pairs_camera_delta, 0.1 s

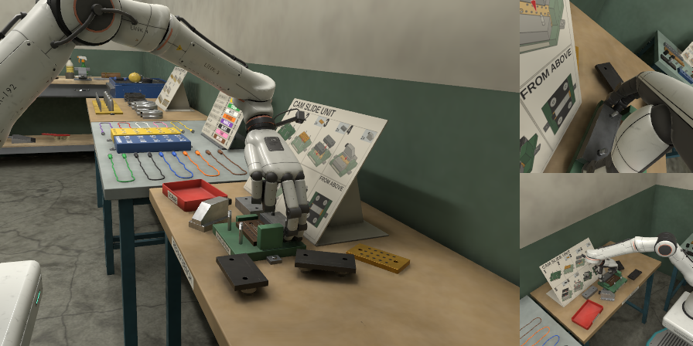R 44 102 950, -4 96 27, 37 27 -89, 101, tips 22 6 177, 33 129 178, 9 129 178, -14 57 89, -30 57 79. Base. Camera 389, 4 -96 -26

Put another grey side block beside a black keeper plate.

position x=+1 y=-9 z=-2 rotation rx=-0.1 ry=+0.0 rz=-0.1 grip=-15 thumb thumb_x=+3 thumb_y=+51 thumb_z=-7 index index_x=-1 index_y=-26 index_z=-1 middle middle_x=-1 middle_y=-26 middle_z=-4 ring ring_x=+0 ring_y=+1 ring_z=-4 little little_x=+0 little_y=+1 little_z=-3 | base forward=+0 left=+0 turn_left=+0.0
